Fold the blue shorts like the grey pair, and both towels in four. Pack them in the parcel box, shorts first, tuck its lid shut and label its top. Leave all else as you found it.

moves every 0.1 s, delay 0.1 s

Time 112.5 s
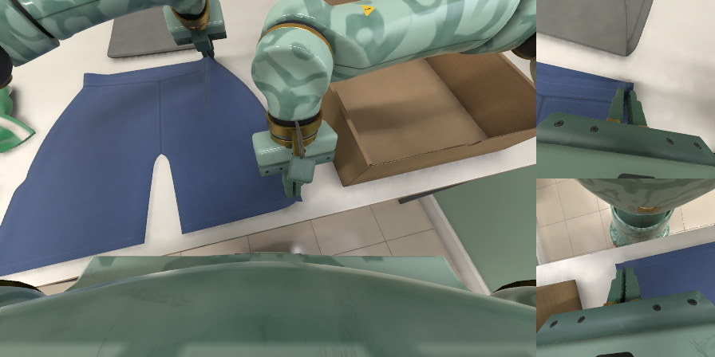C569 R510581273509592463403500477004e577524305 L458581373489588547597500523009e408532302 E500569

R498493499 L497492500
hold
hold
hold
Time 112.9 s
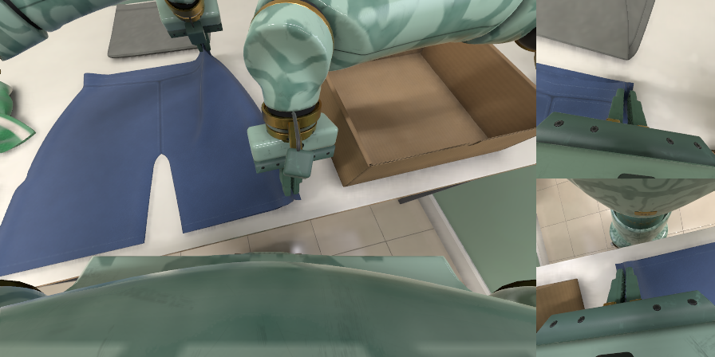C569 R509577273509592463403500477004e575523305 L457577373489588547597500523009e407530301 E500569

R500499499 L500499499
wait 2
R500500499
R499499499
R495493499 L498496498
R491486499 L495492497
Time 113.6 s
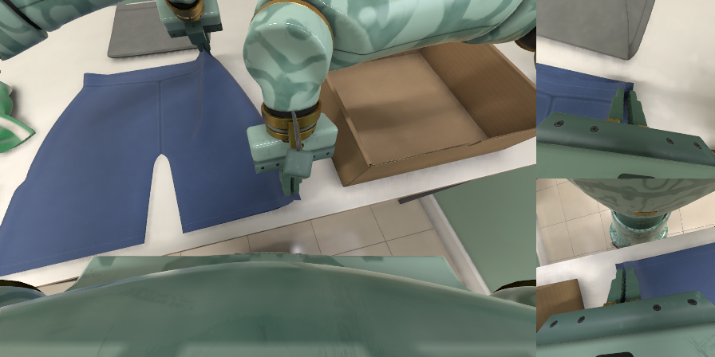C569 R509577273509592462403500477004e575523305 L457577373489588547597500523009e407530301 E500569

R489482498 L494489497
R488482497 L494489497
R489482498 L494489497
R489482498 L494490496
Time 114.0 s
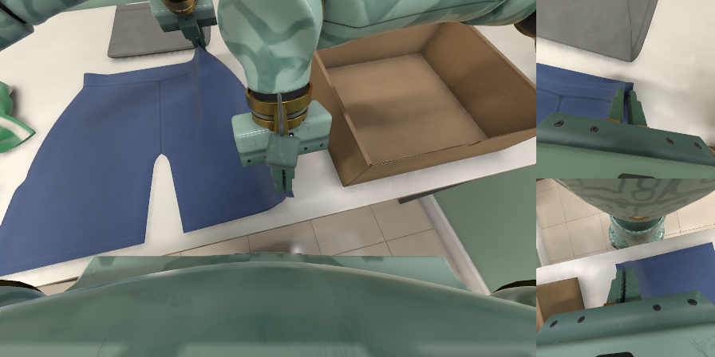C569 R504570272509592463403500477004e571519305 L454573372489588547597500523009e405528300 E500569

R488482498 L494490496
R489483498 L494490497
R493489499 L496493498
hold
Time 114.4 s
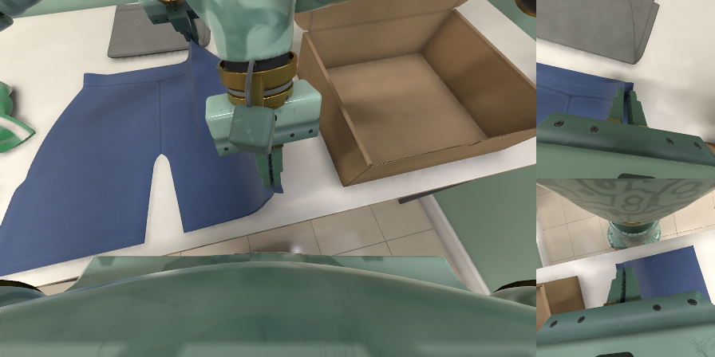C569 R499563272509592462403500477004e566514305 L452569370489588547597500523009e402526299 E500569

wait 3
L500499499
hold
B499504500
B497513500
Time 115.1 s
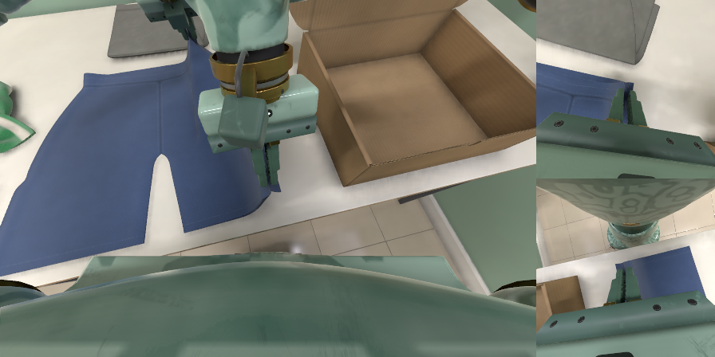C569 R499562272509592462403500477004e565514305 L451568370489588547597500523009e402526299 E500569

B495524500
B492533500
B490540501
B489546501
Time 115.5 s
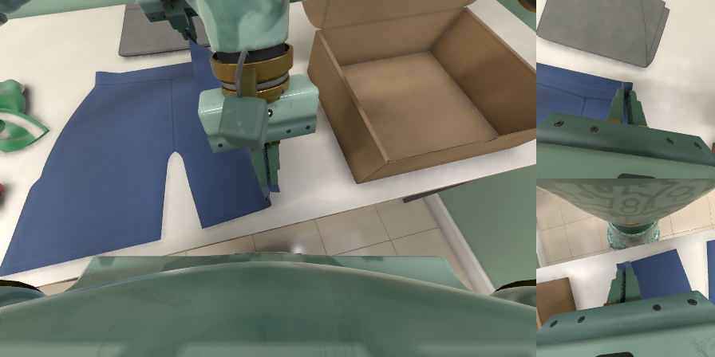C569 R499562272509592462403500477004e563514304 L451568370489588547597500524009e400526298 E500569

B488551500
B488553500
B488553501
B488550501
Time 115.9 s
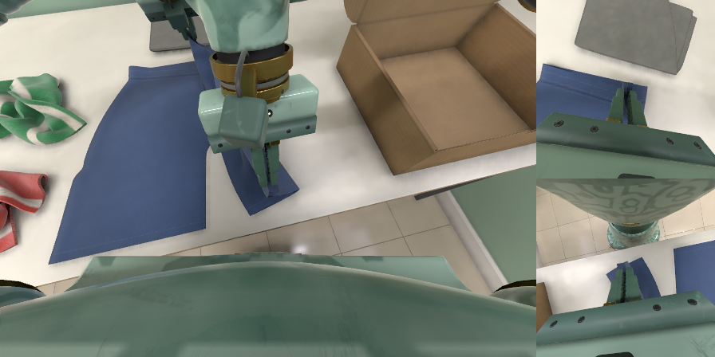C569 R499562272509592462403500477004e565514305 L451568370489588547597500523009e402526299 E500569

B489546501
B491540501
B493532500
B494522500
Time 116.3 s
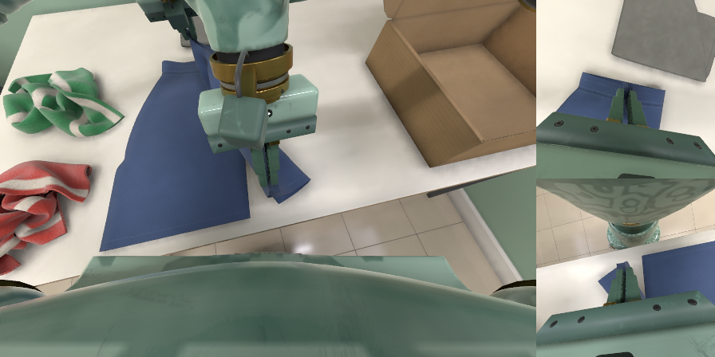C569 R499562272509592462403500477004e566514305 L452568370489588547597500523009e402526299 E500569

B497512500
hold
hold
hold
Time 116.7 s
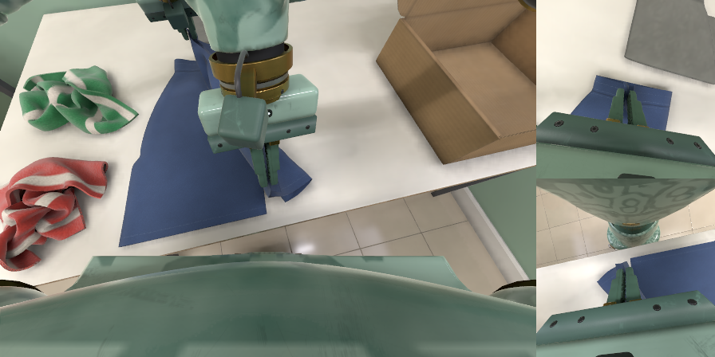C569 R499562272509592462403500477004e565514305 L451568370489588547597500523009e402526299 E500569

R500499498
hold
hold
hold
hold
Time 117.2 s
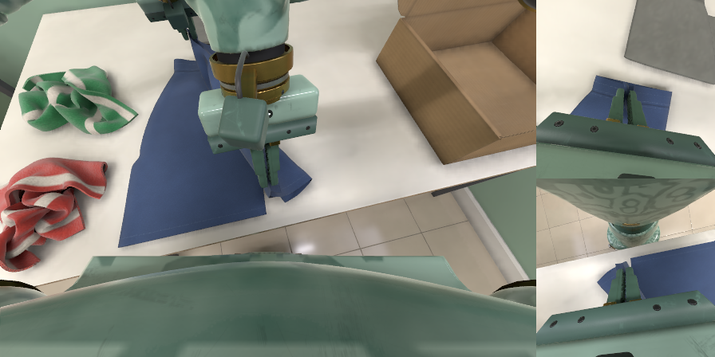C569 R499562272509592462403500477004e565514305 L451568370489588547597500523009e402526299 E500569

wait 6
B500501500
L502499500
L503499500 B499502500
L504499500 B499504500
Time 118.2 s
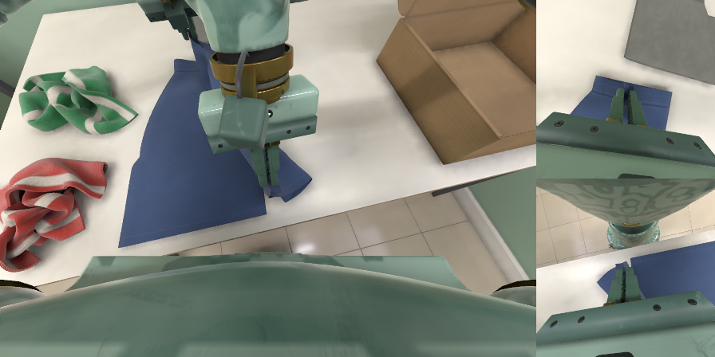C569 R499562272509592462403500477004e565514305 L452568370489588547597500523009e402526299 E500569

L504499500 B499505500
L505499501 B499506500
L508499501 B499508500
L509499501 B498509500
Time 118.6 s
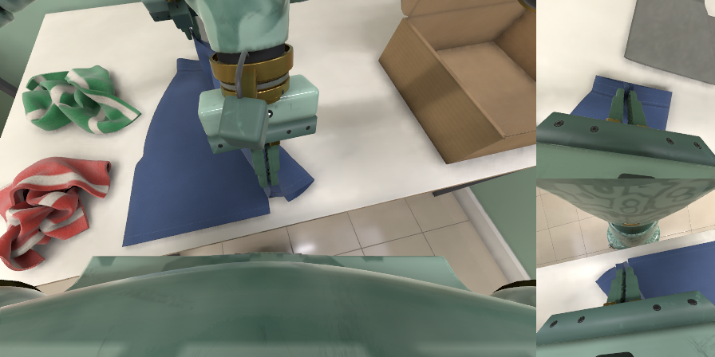C569 R499562272509592462403500477004e565514305 L454568371489588547597500523009e404526300 E500569

L509499501 B498509500
L510499501 B498510500
L511499502 B498511500
L512499502 B497512500
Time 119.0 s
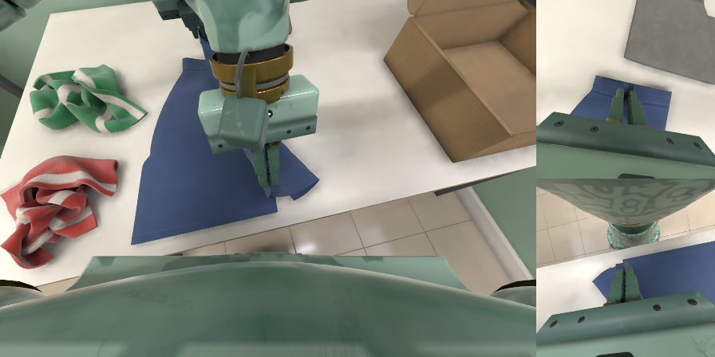C569 R499562272509592462403500477004e565514305 L458568371489588547597500524009e407526301 E500569

L513499502 B497513500
L514499502 B497514500
L514499503 B497515500
L514499502 B497515500
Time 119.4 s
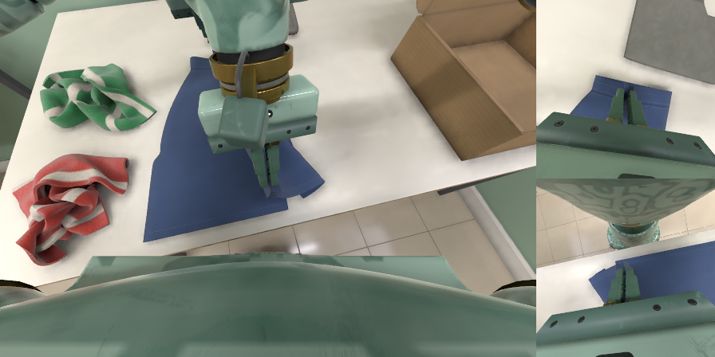C569 R499562272509592462403500477004e565514305 L463568373489588547597500524009e412525303 E500569

L515499502 B497515500
L516499503 B497516500
L516499503 B497516500
L516499503 B497516500
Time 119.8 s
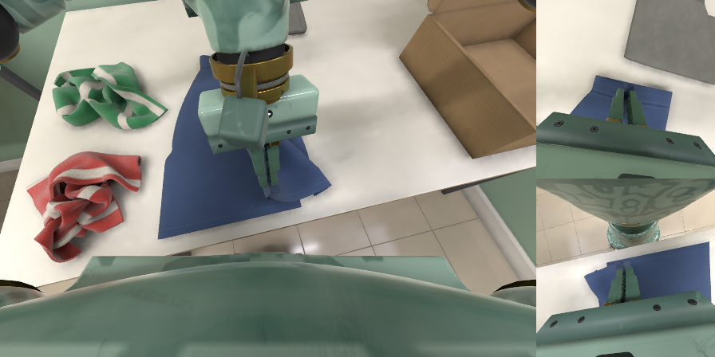C569 R499562272509592462403500477004e564514305 L469568374489588546597500524009e418525305 E500569

L517499503 B497517500
L517499503501500500500 B496517500
L515499503 B496516500
L516498502 B497516500
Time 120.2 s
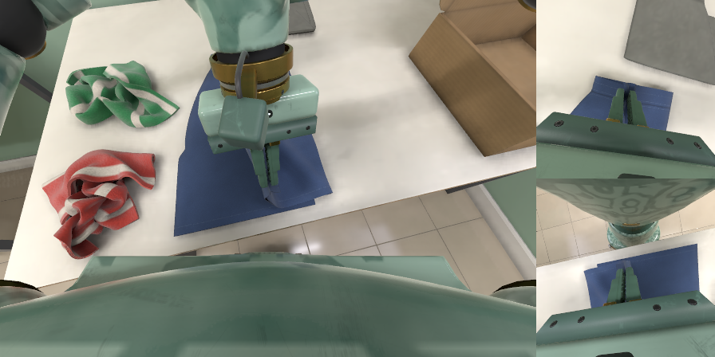C569 R499562272509592462403500477004e565514305 L477568376489588547597500524009e426525306 E500569

L516499503 B497516500
L515500503 B497516500
L515499502 B497515500
L515498502 B497515500
